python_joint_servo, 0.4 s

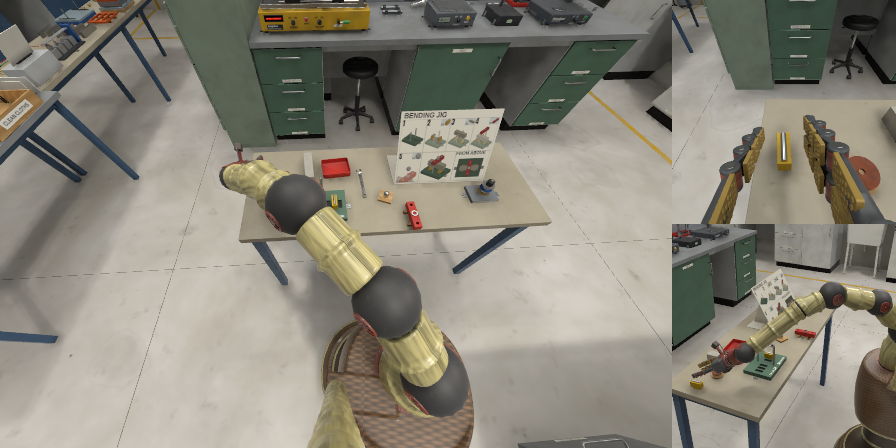R joints -50 45 20 60 -83 31 -76, 732 626 864, 81 18 -55, 22 -98 1, 50. Torso joints 81. Base. Camera 46 207 1556, 51 5 -86, 10 -100 1
arm.servo_j([-0.881, 0.787, 0.341, 1.056, -1.441, 0.548, -1.328])
arm.gripper.move(0.050)
torso.move(0.081)
base.move(0.000, 0.000, 0.000)

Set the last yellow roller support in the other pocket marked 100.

arm.servo_j([-0.875, 0.806, 0.356, 1.032, -1.479, 0.534, -1.293])
